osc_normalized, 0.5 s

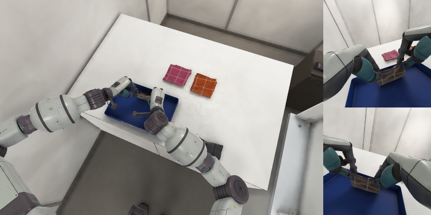R 748 270 933, 23 40 -89, 96 8 28, 0, tips 19 46 155, 25 64 155, 9 56 78. L 739 375 929, 28 -35 -89, -96 -7 -27, 0, tips 23 -42 154, 26 -62 154, 9 -56 78. Base. Camera 419 6 1847, 30 20 -93, 45 -89 -4

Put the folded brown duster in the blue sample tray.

[-0.121, -0.012, -0.134, 0.000, 0.000, 0.000, 1.00, 0.000, 0.000, 0.000, 0.000, 0.000, 0.000, 0.000, 0.000, 0.000, -0.122, -0.008, -0.131, 0.000, 0.000, 0.000, 1.00, 0.000, 0.000, 0.000, 0.000, 0.000, 0.000, 0.000, 0.000, 0.000, 0.000, 0.000, 0.000]
